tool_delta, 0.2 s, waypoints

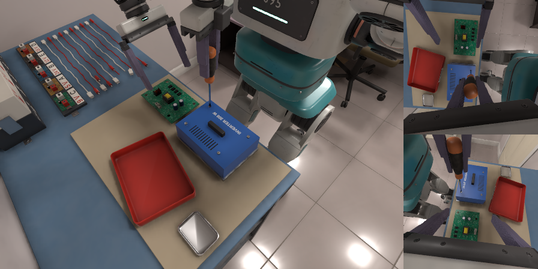R -120 442 526, 34 87 -36, -74 1 -67, 128. L -1 386 474, -1 100 0, 58 0 82, 29. Base. Camera 614, -4 82 57, 100 5 0

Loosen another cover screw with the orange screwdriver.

R500500500 L500500503501499446471 B500500500
